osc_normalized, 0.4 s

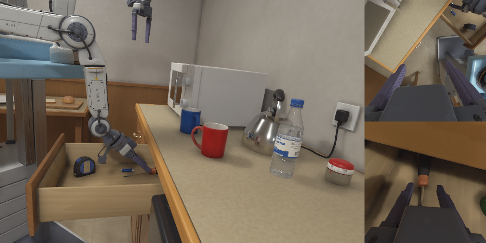R 641 254 41, 40 60 -69, 83 -55 0, 47. L 417 445 527, 0 0 -100, 0 -100 0, 80. Camera 1139 -423 447, -46 86 -25, 86 49 11

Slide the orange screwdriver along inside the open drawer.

[-0.002, 0.012, -0.003, 0.012, 0.006, -0.013, -0.17, 0.000, 0.000, 0.000, 0.000, 0.000, 0.000, -1.00]
